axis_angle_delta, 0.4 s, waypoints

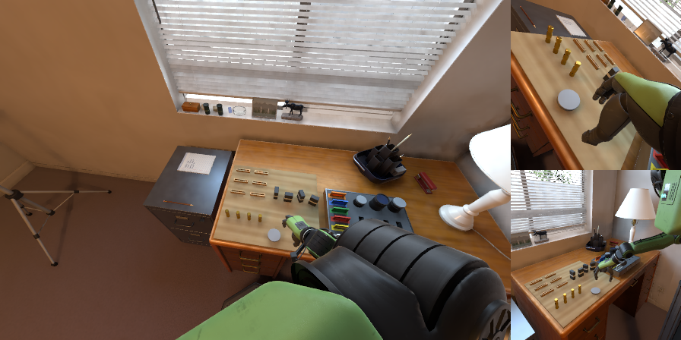R 269 -278 75, 2 -1 -100, 99 -17 2, 67, tips 15 6 124, 24 88 126, 7 88 126, -10 40 66. Base. Head -28 52. Camera 117 -36 812, 54 -29 -79, -47 -88 0

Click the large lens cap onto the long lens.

position: -0.1 -0.1 0.0; rotation: -0.55 -0.75 -0.37 0.2; gripper: 6.7; thumb: 0.0 0.1 0.0; index: 0.0 0.0 0.0; middle: 0.0 0.0 0.0; ring: 0.0 0.0 -0.1
base: 0.0 0.0 8.6
head: 0.1 0.0
